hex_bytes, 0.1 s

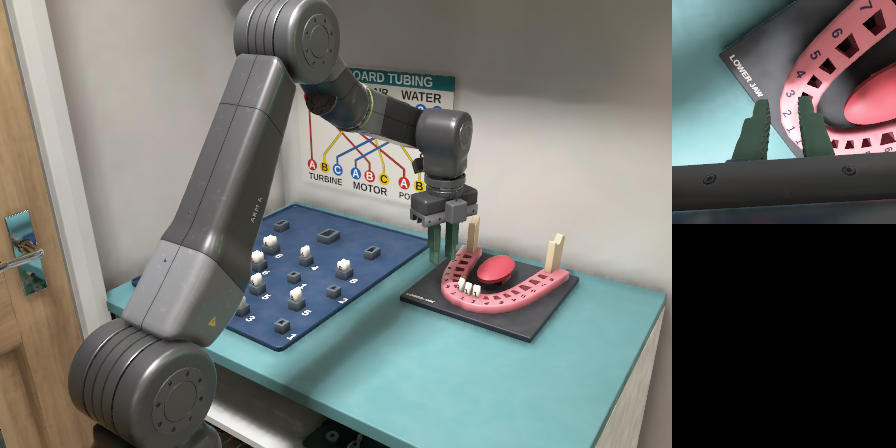R 173 500 1004, 0 100 0, 89 0 45, 23. Base. Camera 595, -1 40 92, 100 4 0

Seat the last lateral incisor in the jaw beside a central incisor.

94475A7D07FE7FE7A5BAA800800800
